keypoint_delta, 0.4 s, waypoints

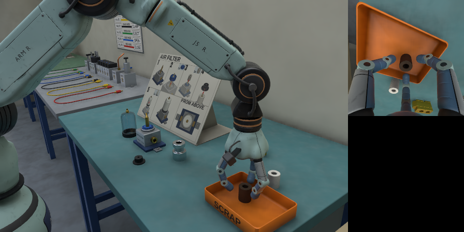R 146 395 559, 0 100 0, -41 0 91, 52, tips 0 -34 146, 29 17 146, -29 17 146. Base. Camera 439, -2 35 94, 100 6 0

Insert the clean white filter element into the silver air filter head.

R524437515488499493508499510t500499500i500500500m499500500 B500500500
